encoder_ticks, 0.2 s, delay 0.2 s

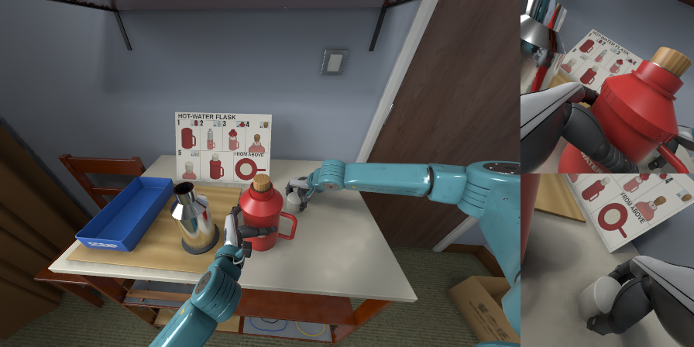R joints 88 63 -96 104 -129 47 -129, 558 -309 29, 0 0 -100, 99 12 0, 57, tips 15 10 124, 22 82 125, 4 81 125. L joints 28 4 -58 109 -28 -49 123, 484 -133 107, 37 -89 -27, -93 -38 -1, 96, tips 17 15 122, 23 -101 125, 6 -100 126. Torso joints 244. Base. Head -20 37. Camera 175 -29 511, 75 -27 -61, -34 -94 0
3048,2769,951,3237,576,2579,584,57,15,10,124,22,82,125,4,81,125,2367,2099,1389,3288,1726,1489,3450,96,17,15,122,23,-101,125,6,-100,126,244,0,0,2048,1823,2474

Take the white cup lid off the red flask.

3048,2768,950,3235,578,2579,582,63,14,6,124,22,86,126,4,85,125,2367,2099,1389,3282,1731,1488,3450,86,13,-1,124,21,-71,127,4,-85,126,243,0,0,2048,1824,2474
